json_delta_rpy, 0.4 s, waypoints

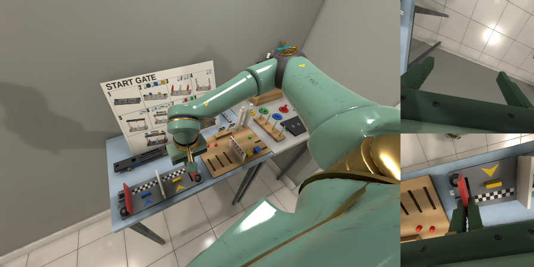R 388 -165 79, -1 -1 -100, 17 99 -1, 5. L 474 338 249, 0 0 -100, 0 100 0, 110. Base. Camera 156 -45 529, 54 -39 -74, -58 -81 0

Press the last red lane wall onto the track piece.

{"right": {"position": {"x": 0.9, "y": 2.2, "z": -22.4}, "rotation": {"roll": 0.4, "pitch": -0.3, "yaw": 0.0}, "grip": 0.00}, "left": {"position": {"x": 0.0, "y": -0.3, "z": 0.1}}}
